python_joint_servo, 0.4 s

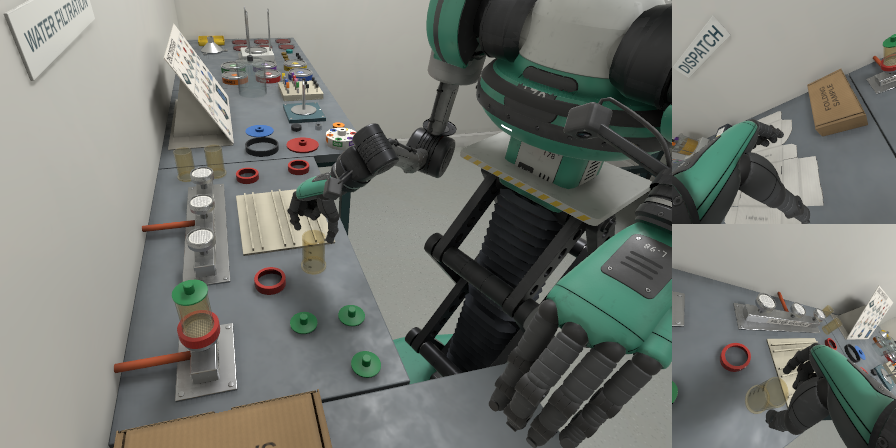R joints 0 6 -22 123 -35 -112 71, 373 -204 95, 0 0 -100, 43 -90 0, 38, tips 15 11 125, 15 83 125, 6 43 74, -9 40 66, -22 39 59. L joints 101 82 -93 130 66 -69 52, 440 270 287, 1 0 -100, -100 0 -1, 96, tips 15 12 123, 21 -106 124, 4 -106 125, -13 -107 122, -28 -104 102. Torso joints 327. Camera 714 330 585, -48 -64 -60, -82 57 3
right.servo_j([0.007, 0.102, -0.383, 2.153, -0.619, -1.956, 1.240])
right.gripper.move(0.038)
right.move_thumb(0.015, 0.011, 0.125)
right.move_index(0.015, 0.083, 0.125)
right.move_middle(0.006, 0.043, 0.074)
right.move_ring(-0.009, 0.040, 0.066)
right.move_little(-0.022, 0.039, 0.059)
left.servo_j([1.771, 1.438, -1.622, 2.269, 1.145, -1.206, 0.911])
left.gripper.move(0.096)
left.move_thumb(0.015, 0.012, 0.123)
left.move_index(0.021, -0.106, 0.124)
left.move_middle(0.004, -0.106, 0.125)
left.move_ring(-0.013, -0.107, 0.122)
left.move_little(-0.028, -0.104, 0.102)
torso.move(0.327)

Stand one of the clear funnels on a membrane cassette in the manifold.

right.servo_j([-0.024, 0.103, -0.379, 2.109, -0.613, -1.891, 1.280])
right.move_thumb(0.015, 0.010, 0.125)
right.move_index(0.015, 0.084, 0.125)
right.move_middle(0.007, 0.043, 0.073)
right.move_little(-0.021, 0.039, 0.059)
